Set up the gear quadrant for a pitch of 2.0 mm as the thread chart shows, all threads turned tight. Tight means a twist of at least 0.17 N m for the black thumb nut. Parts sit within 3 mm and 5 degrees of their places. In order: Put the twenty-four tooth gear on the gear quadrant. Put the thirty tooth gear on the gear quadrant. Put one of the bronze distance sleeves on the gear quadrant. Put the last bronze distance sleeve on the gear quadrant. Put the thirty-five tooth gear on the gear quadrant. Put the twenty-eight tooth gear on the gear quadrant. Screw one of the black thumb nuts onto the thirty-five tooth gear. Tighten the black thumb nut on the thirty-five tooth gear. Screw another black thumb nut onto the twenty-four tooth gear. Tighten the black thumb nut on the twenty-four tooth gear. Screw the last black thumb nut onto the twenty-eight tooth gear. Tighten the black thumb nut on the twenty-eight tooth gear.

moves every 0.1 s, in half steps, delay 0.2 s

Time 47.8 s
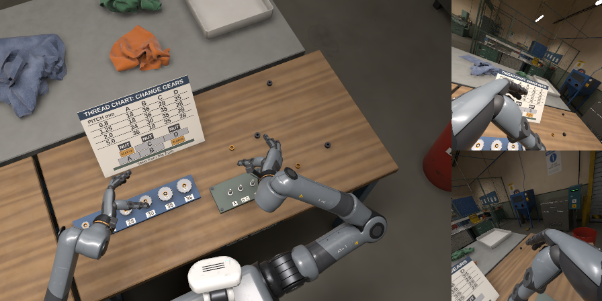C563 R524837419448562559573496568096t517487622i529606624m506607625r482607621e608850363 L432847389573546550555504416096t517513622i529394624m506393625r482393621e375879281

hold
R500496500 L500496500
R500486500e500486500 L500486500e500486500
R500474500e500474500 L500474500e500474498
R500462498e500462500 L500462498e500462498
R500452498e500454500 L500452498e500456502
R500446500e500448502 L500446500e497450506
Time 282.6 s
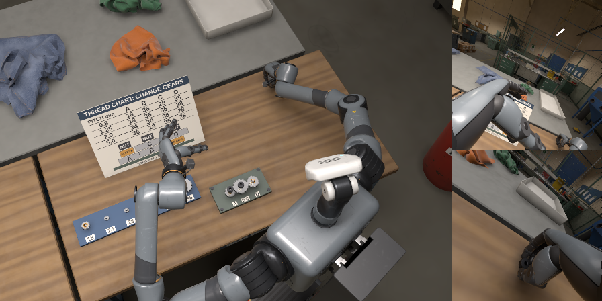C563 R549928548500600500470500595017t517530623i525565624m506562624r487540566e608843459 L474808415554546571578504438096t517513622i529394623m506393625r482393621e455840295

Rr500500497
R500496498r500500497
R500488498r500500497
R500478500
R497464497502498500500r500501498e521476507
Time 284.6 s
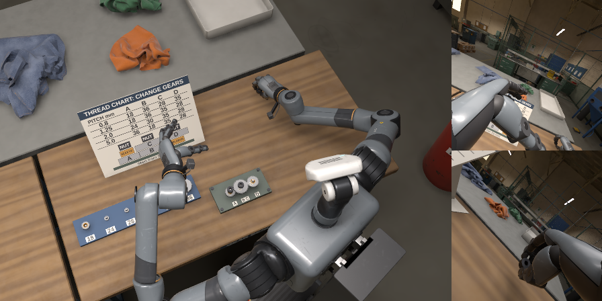C563 R536908524481590540445457572016t517531623i525564624m506561624r486543556e634847447 L474808415554546571578504438096t517513622i529394623m506393625r482393621e455840295

hold
R499500498e500532477
R498500500e496556460
Re493560455
R500498500502500500500e486558455
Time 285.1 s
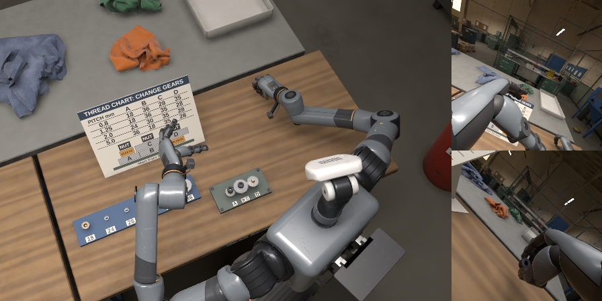C563 R536908524481590539445457572016t517531623i525564624m506561624r486543556e634850446 L474808415554546571578504438096t517513622i529394623m506393625r482393621e455840295

Re481558454
R498498500e474556454
Re470554453
Re466548454
Re475530469
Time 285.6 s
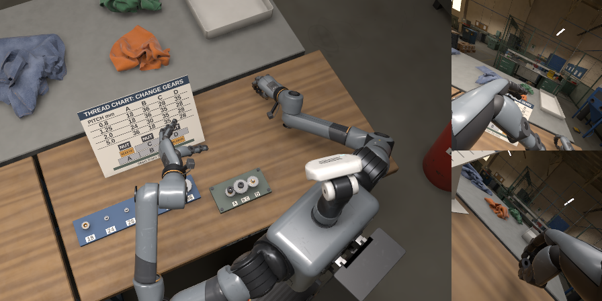C563 R536908524481590539445457572016t517531623i525564624m506561624r486543556e628868431 L474808415554546571578504438096t517513622i529394623m506393625r482393621e455840295

hold
hold
hold
hold
R494492476510492502500
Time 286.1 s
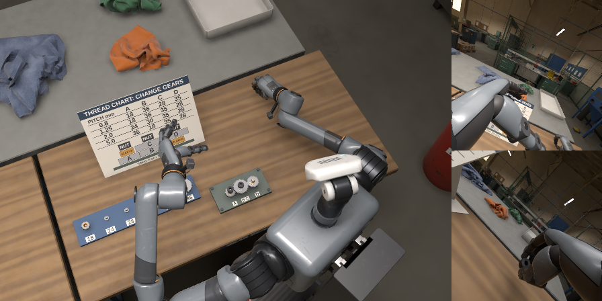C563 R536908524481590540445457572016t517531623i525564624m506561624r486543556e625872427 L474808415554546571578504438096t517513622i529394623m506393625r482393621e455840295

R484488449517484504500
R480486423518476502500
R475484409513472497500
R475486401508468494500
R478488400504466491500
